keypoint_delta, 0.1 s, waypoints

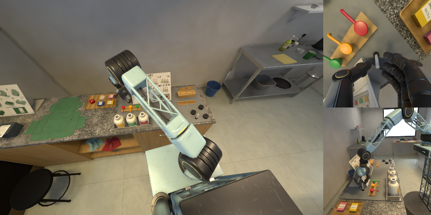R -359 854 731, 4 99 16, -73 -8 67, 29, tips 0 -27 175, 30 25 178, 0 25 178, -30 25 178. Base. Camera 940, 0 81 58, 100 0 0

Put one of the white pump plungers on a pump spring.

R500500500496499503503500497t500502500i500498500m500497500r500497500 B500500499
